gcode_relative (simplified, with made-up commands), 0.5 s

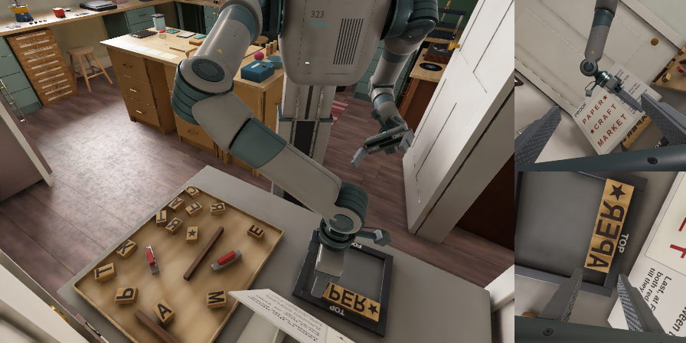R 651 -61 909, 0 -1 -100, 95 -32 1, 56. L 360 130 1059, 83 -54 15, -32 -67 -67, 128. Base. Camera 968 -223 1530, -75 1 -66, 0 100 2

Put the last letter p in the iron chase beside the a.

T1 G91 G1 X-33.4 Y-122.7 Z8.2 A-0.7 B0.5 C33.8 S55.8
T2 G91 G1 X-0.1 Y-1.0 Z0.2
